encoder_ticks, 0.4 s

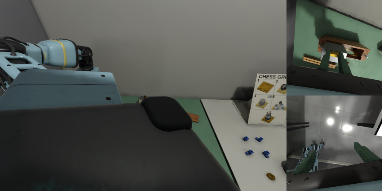R joints 17 116 10 99 118 -98 13, 350 -508 434, 0 0 -100, 0 -100 0, 110. L joints 90 132 -99 87 -79 71 -156, 5 757 176, 0 0 -100, 95 -31 0, 23. Torso joints 490. Base. Head 70 40. Camera 79 80 623, 26 72 -64, 94 -34 0
2239,3370,2167,3173,3391,934,2194,110,3070,3552,922,3035,1152,2855,274,23,490,0,0,2048,2843,2504

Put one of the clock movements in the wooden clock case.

2239,3369,2167,3173,3391,934,2194,110,3075,3547,904,3032,1150,2841,273,0,490,0,0,2048,2843,2504
